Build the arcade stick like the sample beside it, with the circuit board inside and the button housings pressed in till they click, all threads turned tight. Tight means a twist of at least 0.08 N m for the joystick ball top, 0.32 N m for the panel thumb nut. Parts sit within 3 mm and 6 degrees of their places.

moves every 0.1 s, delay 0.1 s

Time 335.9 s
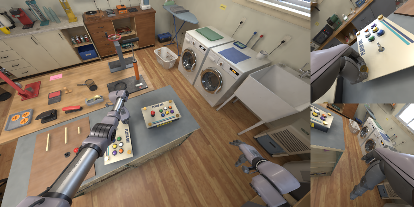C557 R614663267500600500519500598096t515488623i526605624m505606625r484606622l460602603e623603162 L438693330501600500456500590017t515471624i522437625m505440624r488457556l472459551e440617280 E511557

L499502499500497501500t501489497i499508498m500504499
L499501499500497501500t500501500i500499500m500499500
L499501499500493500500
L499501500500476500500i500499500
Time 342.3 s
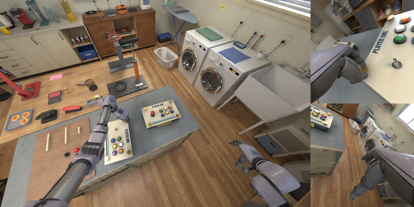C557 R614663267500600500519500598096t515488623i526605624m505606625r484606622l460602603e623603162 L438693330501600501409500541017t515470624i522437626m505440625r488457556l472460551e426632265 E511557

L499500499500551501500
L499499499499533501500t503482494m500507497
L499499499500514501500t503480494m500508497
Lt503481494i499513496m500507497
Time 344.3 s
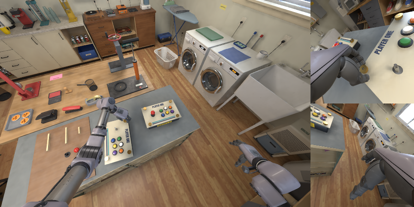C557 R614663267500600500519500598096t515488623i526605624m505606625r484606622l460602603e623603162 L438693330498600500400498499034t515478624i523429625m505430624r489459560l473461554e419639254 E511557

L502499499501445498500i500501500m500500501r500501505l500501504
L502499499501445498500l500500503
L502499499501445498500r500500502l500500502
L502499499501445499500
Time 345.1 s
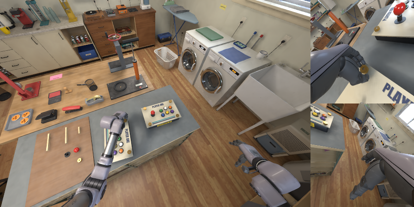C557 R614663266500600500519500598096t515488623i526605624m505606625r484606622l460602603e623603162 L438693330500600499491499400032t516477624i523430625m505430625r489460566l473463559e429651226 E511557

L502499499501446500500
L501499500501446500500
L501500501501445500500
L501500501501446500500
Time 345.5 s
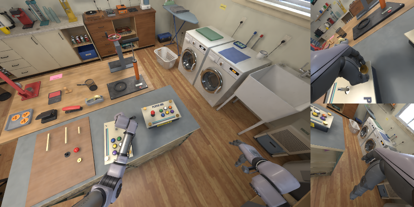C557 R614663266500600500519500598096t515488623i526605624m505606625r484606622l460602603e623603162 L438693330501600499563499423032t516477624i523430625m505430625r489460566l473463559e447651228 E511557

L500500500500444500500
L500500500500444500500
L500500500500444500500
L500500500500444500500
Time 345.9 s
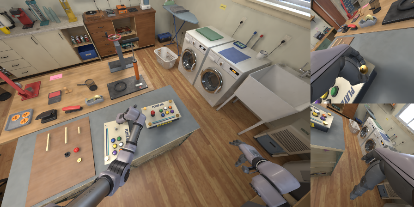C557 R614663266500600500519500598096t515488623i526605624m505606625r484606622l460602603e623603162 L438693330501600500600499490032t516477624i523430625m505430625r489460566l473463559e456645243 E511557

L499500500500445500500
L499500500500444500500
L500501499499449500500
L500500499499466500500
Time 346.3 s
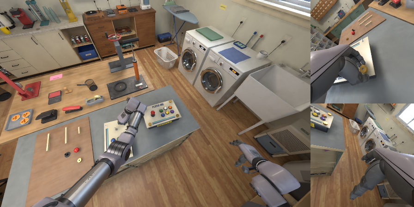C557 R614663266500600500519500598096t515488623i526605624m505606625r484606622l460602603e623603162 L438693330500600501578500563032t516477624i523430625m505430625r489460566l473463559e456633263 E511557

L500500499
L500502498500497499500
hold
L499500500
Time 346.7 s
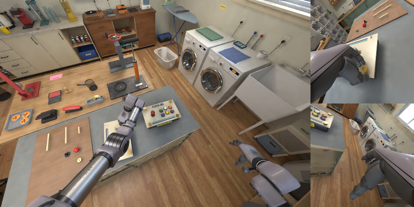C557 R614663266500600500519500598096t515488623i526605624m505606625r484606622l460602603e623603162 L438693330500600500563500577032t516477624i523430625m505430625r489460566l473463559e455626271 E511557

hold
hold
L500500500500502500500t499499500m500502500
L500500501500503500500t499496500i500504500m500505500
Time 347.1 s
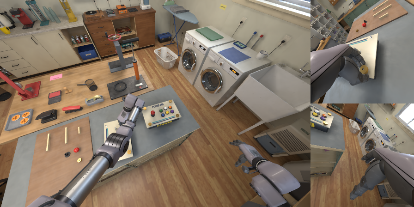C557 R614663267500600500519500598096t515488623i526605624m505606625r484606622l460602603e623603162 L438693330500600500563500577032t516477624i523430625m505430625r489460566l473463559e455626271 E511557

L500501500500504500500m500505500
L500500500500508500500t500496500i500504500m500505500
L500501500500524500500t500496500i500504500m500505500
L501500500500542500500t500501500i500504500m500505500
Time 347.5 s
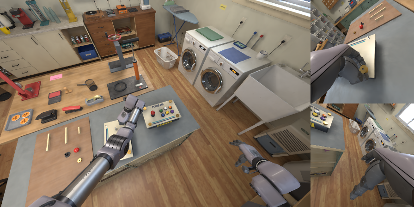C557 R614663267500600500519500598096t515488623i526605624m505606625r484606622l460602603e623603162 L438693330500600500571500570023t515473624i522434625m505436625r489460566l473463559e455628269 E511557

L501501499500552500500i500504500m500501500
L500500500501554501500t501495499i500502500m500503499
L501500501501554501500t502483496i499507498m500507497r500499498l500500498
L501500500501555500500t503473491i499511496m500513494r500500497
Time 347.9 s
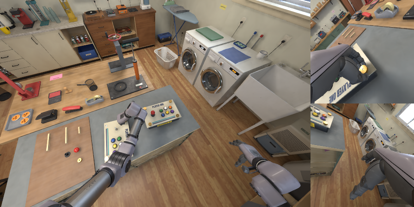C557 R614663266500600500519500598096t515488623i526605624m505606625r484606622l460602603e623603162 L438693330500600500600500505021t515473624i522436626m505437626r489460566l473463559e457640252 E511557

L500500500501555500500t502473490i499513495m500515493l500500497
L500500500501553500500t501473490i499514495m500516493r500500497
L500499500501553501500r500500497l500500498
L500499500501553500500l500500498
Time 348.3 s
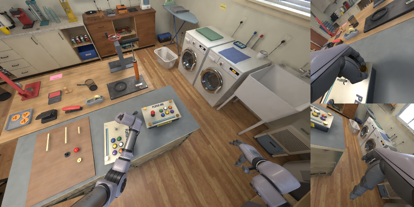C557 R614663266500600500519500598096t515488623i526605624m505606625r484606622l460602603e623603162 L438693330500600499574499433018t516470624i522437625m505438626r489460562l473463556e452649233 E511557

L500499500500554500500r500500497l500500498
L500499500500554500500
L500499500500554499500m500516492r500499497l500499498
L500499500500554499500
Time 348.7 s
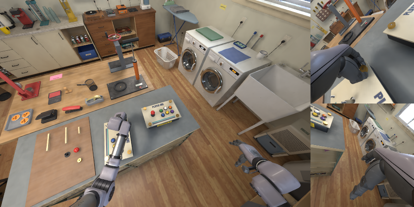C557 R614663267500600500519500598096t515488623i526605624m505606625r484606622l460602603e623603162 L438694330499600500505500400018t515470624i522437625m505437626r489460559l473463554e439652225 E511557

L500499500500554499500
L500499500500555499500r500499499l500499498
L500499500499553498500
L500499501499554499500
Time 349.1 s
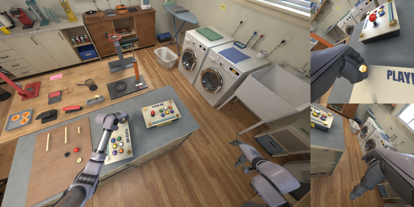C557 R614663266500600500519500598096t515488623i526605624m505606625r484606622l460602603e623603162 L438694330498600501434499425018t515470624i522437625m505438626r488458557l473461552e420649231 E511557

L500499501499554499500r500499499l500499499
L500499500499553499500
L500499501499554499500
L500499501499555500500
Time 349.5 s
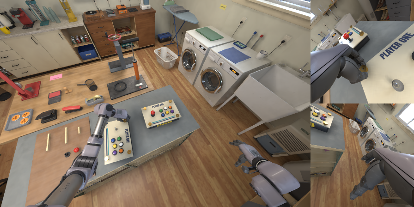C557 R614663266500600500519500598096t515488623i526605624m505606625r484606622l460602603e623603162 L438694330499600501400499493018t515470624i522437625m505438625r488457556l472460551e417641248 E511557

L500499501499555500500
L500499500498554500500
L500499500498554501500
L501499500499551501500
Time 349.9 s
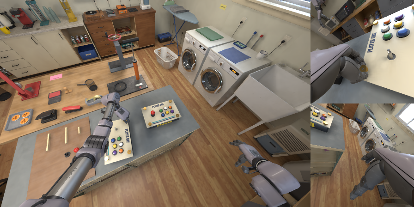C557 R614663266500600500519500598096t515488623i526605624m505606625r484606622l460602603e623603162 L438694330500600501424500565018t515470624i522437625m505438625r488457556l472460550e430629270 E511557

L501499499499533501500
L501499499499514500500
hold
Lt500476491i499511497m500514494
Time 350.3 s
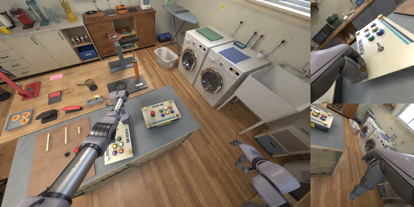C557 R614663267500600500519500598096t515488623i526605624m505606625r484606622l460602603e623603162 L438693330501600501455500590018t515470624i522437625m505438625r488457556l472460550e440616281 E511557

Lt500480493i499509497m500511495
L501499500500498501500t500493498i500503499m500504498
L501499501500497501500t501500500i500499500m500499500
L501498501500497500500t501500500
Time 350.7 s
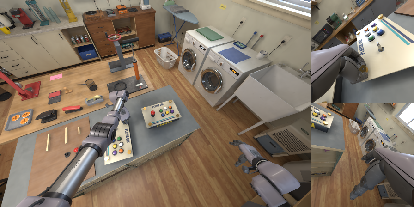C557 R614663266500600500519500598096t515488623i526605624m505606625r484606622l460602603e623603162 L438693330500600500454499589020t515472624i522437625m505437625r488457556l472460550e440617280 E511557

L501498501500494499500t501500500i500499500m500499500
L500499500500477500500i500499500
L500500500500459500500t500502500i500498500m500497500
L499500500500450499500t499505500i500495500m500494500r500501503l500501503
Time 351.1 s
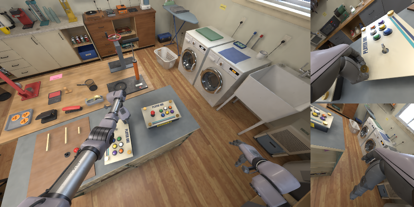C557 R614663267500600500519500598096t515488623i526605624m505606625r484606622l460602603e623603162 L438693330499600501435499576023t516473624i522434625m505436625r488457556l472460550e437621277 E511557

L499500500500447499500t499504500i501495500r500502506l500501504
L500500499500448499500i500497500r500503507l500501504
L500500499500448499500r500501506l500501505
L500500499500447498500i500501500r500500504l500501504
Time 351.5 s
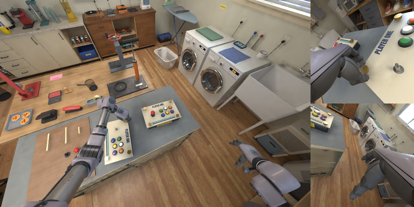C557 R614663267500600500519500598096t515488623i526605624m505606625r484606622l460602603e623603162 L438693330499600500401499512032t515477624i523429625m505430626r489460562l473461555e423636260 E511557

L500500499501446498500r500500503l500501504
L500500499501447499500
L500500500501447499500
L500501501501448500500
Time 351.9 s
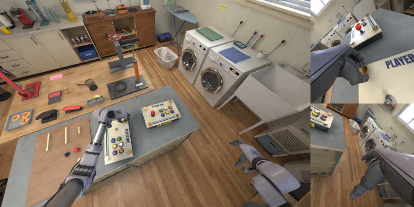C557 R614663266500600500519500598096t515488623i526605624m505606625r484606622l460602603e623603162 L438693330500600499426500433032t515477624i523430625m505430626r489460566l473462559e417647235 E511557

L500501500501447500500
L501500500501447500500
L500500500500448500500
L500500501500448501500
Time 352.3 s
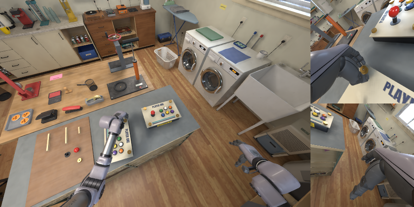C557 R614663266500600500519500598096t515488623i526605624m505606625r484606622l460602603e623603162 L438693330501600500484500401032t515477624i523430625m505430626r489460566l473462559e427651227 E511557

L500501500500447501500
L501501500500446501500
L501500501500448501500
L500500501500448502500
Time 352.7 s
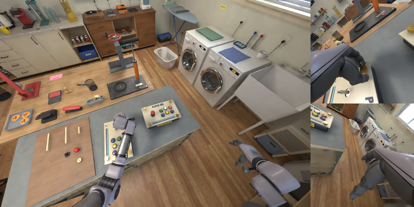C557 R614663266500600500519500598096t515488623i526605624m505606625r484606622l460602603e623603162 L438693330502600500557499418032t515477624i523430625m505430626r489460566l473462559e445652227 E511557

L500500501499448501500
L500501500499447501500
L500500501499451501500
L500500500499467502500
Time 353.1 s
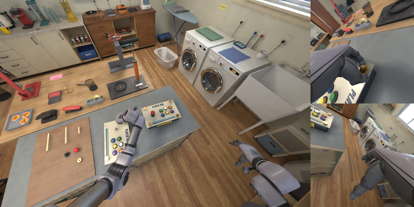C557 R614663266500600500519500598096t515488623i526605624m505606625r484606622l460602603e623603162 L438693330501600501598499478032t515477624i523430625m505430626r489460566l473462559e455647240 E511557

L500499500499488501500
hold
L500500500
hold
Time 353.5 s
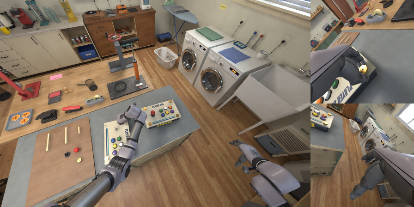C557 R614663266500600500519500598096t515488623i526605624m505606625r484606622l460602603e623603162 L438693330500600500600500497032t515477624i523430625m505430626r489460566l473462559e457643247 E511557

hold
L500500500500502500500t500496500i500504500m500504500
L500500500500503500500t500495500i500505500m500506500
L500500500500504500500t500495500i500505500
L500500500500507500500t500495500i500505500m500506500
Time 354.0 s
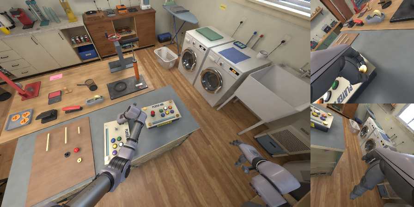C557 R614663266500600500519500598096t515488623i526605624m505606625r484606622l460602603e623603162 L438693330500600500600500495026t515474624i522433625m505433626r489460566l473462559e457643247 E511557

L500500500500525500500t500496500i500501500m500501500
L501501500500545500500t500496499i500503499m500503499
L500501499500555500500t501485496i499507498m500508496r500500498l500500498
L499500499501556500500t502476491i499513496m500513494r500500497
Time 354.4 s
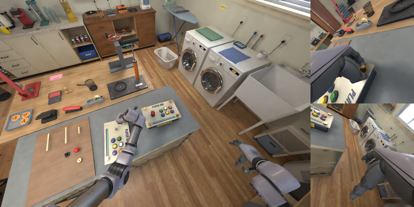C557 R614663266500600500519500598096t515488623i526605624m505606625r484606622l460602603e623603162 L438693330500600500592499460021t515471625i522435626m505435626r489460566l473462559e455647239 E511557

L499500500501557500500t502474489i499514495m500515493l500500497
L499500500501558500500t502473489m500515493r500500497
L499499500501557500500i499513496m500515494r500500497l500500498
L499499500501556500500l500500498
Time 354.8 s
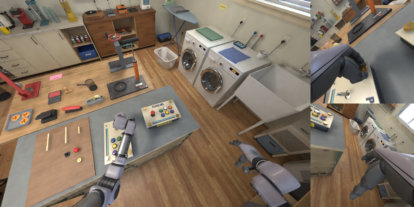C557 R614663266500600500519500598096t515488623i526605624m505606625r484606622l460602603e623603162 L438694330500600499534499406017t516469624i522438625m505437625r489460563l473462556e443652226 E511557

L499499501500557500500t501473490r500500497l500500498
L499499501500557500500
L499499501500557499500r500499497l500499498
L499499501500558499500
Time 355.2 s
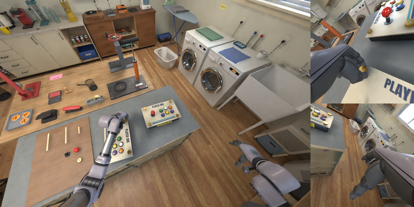C557 R614663266500600500519500598096t515488623i526605624m505606625r484606622l460602603e623603162 L438694330499600500455499411017t516470624i522438625m505437625r489460559l473462554e424650229 E511557

L499499502499557499500
L499499502499557499500r500499499l500499498
L499499502499557499500
L500499503500557499500
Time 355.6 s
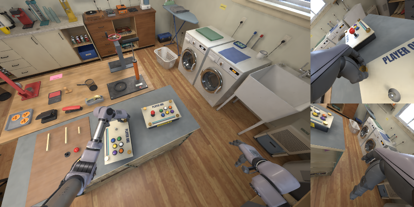C557 R614663266500600500519500598096t515488623i526605624m505606625r484606622l460602603e623603162 L438694329499600500404499473017t516470624i522438625m505438625r488459557l473461552e416642246 E511557

L500499503500556500500r500499499l500499499
L500500503500556500500
L501500502499555501500
L502500502499552501500
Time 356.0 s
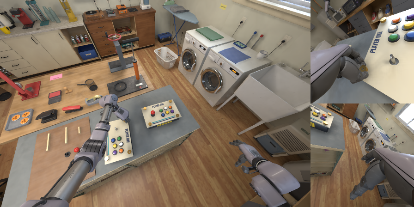C557 R614663266500600500519500598096t515488623i526605624m505606625r484606622l460602603e623603162 L438693330501600501420500560017t517469624i522437625m505437625r488458556l472460550e433626273 E511557

L502499501499536501500
Lt499474489i499514495
L502499500500504500500
hold
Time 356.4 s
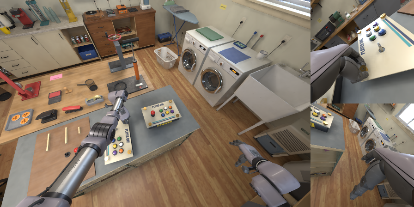C557 R614663266500600500519500598096t515488623i526605624m505606625r484606622l460602603e623603162 L438693330500600500451500587017t516469624i522437625m505437626r488457556l472460550e440616281 E511557

hold
L501500500
hold
hold
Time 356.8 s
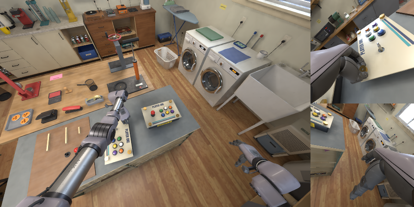C557 R614663266500600500519500598096t515488623i526605624m505606625r484606622l460602603e623603162 L437693330500600500452500588017t515469624i522438625m505437626r488457556l472460550e439617280 E511557

hold
Lt501475490i499512496
L502499501500499500500t500488496i500506498m500507497
L503499501500497500500t500501500i500499500m500501500
L503499501500497501500m500499500
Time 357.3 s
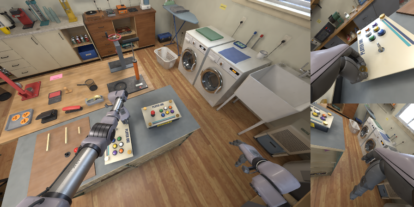C557 R614663266500600500519500598096t515488623i526605624m505606625r484606622l460602603e623603162 L438693330501600500451500587018t515470624i522437625m505437626r488457556l472460550e439617280 E511557

L503498501500494500500
L502498501500476500500t499500500i500499500m500499500
L501499501500457500500t499500500m500498500
L500500500500448500500t500504500i500497500m500495500r500500501l500500501
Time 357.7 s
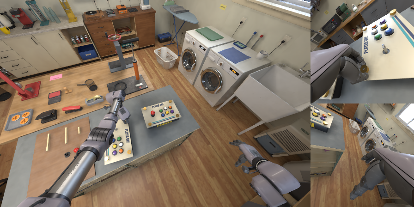C557 R614663266500600500519500598096t515488623i526605624m505606625r484606622l460602603e623603162 L438693330499600501432499573023t515472624i522434626m505435626r488457556l472460550e436622277 E511557

L499500500500446499500t500505500i500495500m500495500r500501505l500501504
L499500499500446498500r500503506
L500500499500446498500t500501500i500498500r500502507l500501504
L500500499500446499500r500501505l500501504
